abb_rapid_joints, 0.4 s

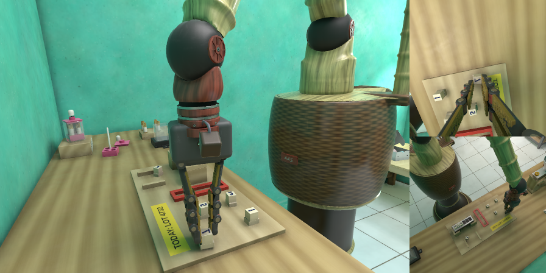R joints -15 34 28 85 0 33 125, 621 154 45, 0 0 -100, 94 -35 0, 18. Torso joints 266. Camera 811 464 295, -52 -81 -26, -83 55 -4
MoveAbsJ [-14.6,34.2,27.9,84.6,-0.2,32.9,125.0], vmax, fine, tool0;
g_MoveTo 17.7;
Set_torso [266.1];

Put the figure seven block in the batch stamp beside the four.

MoveAbsJ [-10.2,26.6,28.9,91.2,-0.1,32.7,83.8], vmax, fine, tool0;
g_MoveTo 0.0;
